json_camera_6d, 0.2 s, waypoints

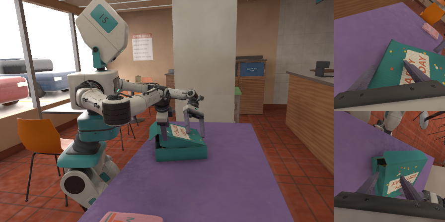R -4 105 1164, 9 71 70, 9 -70 71, 77. L 165 130 1312, 3 88 -47, -79 -27 -55, 105. Base. Camera 529, -4 -97 -23
{"right": {"position": [-0.004, 0.105, 1.164], "rotation": [-0.992, 0.001, 0.127, 0.089, -0.702, 0.706], "gripper": 0.077}, "left": {"position": [0.165, 0.130, 1.312], "rotation": [0.612, -0.387, -0.689, -0.790, -0.272, -0.549], "gripper": 0.105}, "base": [0.000, 0.000, 0.000]}

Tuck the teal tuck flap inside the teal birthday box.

{"right": {"position": [-0.045, 0.090, 1.169], "rotation": [-0.993, 0.051, 0.111, 0.056, -0.619, 0.784], "gripper": 0.077}, "left": {"position": [0.165, 0.131, 1.312], "rotation": [0.614, -0.385, -0.689, -0.789, -0.266, -0.554], "gripper": 0.105}, "base": [-0.001, 0.000, 0.000]}
